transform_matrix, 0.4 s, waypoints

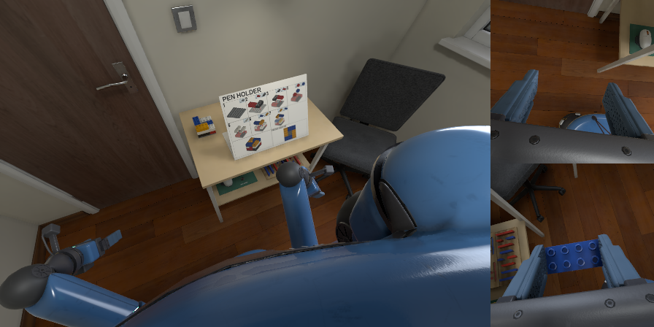R 283 -387 111, -4 -65 -76, -100 7 0, 62. L 371 353 121, 54 -10 -84, -9 -99 7, 80. Base. Camera 94 -25 748, 51 -20 -84, -37 -93 0
right matrix: -0.051 -0.998 -0.043 0.283 -0.761 0.067 -0.645 -0.387 0.647 0.000 -0.763 0.111; gripper: 0.062
left matrix: 0.839 -0.085 0.538 0.371 -0.036 -0.994 -0.101 0.353 0.544 0.065 -0.837 0.121; gripper: 0.080
base: 0.000 0.000 0.000

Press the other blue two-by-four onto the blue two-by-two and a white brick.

right matrix: -0.051 -0.998 -0.044 0.284 -0.762 0.067 -0.644 -0.388 0.646 0.001 -0.764 0.111; gripper: 0.053
left matrix: 0.837 -0.094 0.539 0.371 -0.047 -0.994 -0.100 0.352 0.545 0.059 -0.836 0.121
base: -0.007 0.015 0.002
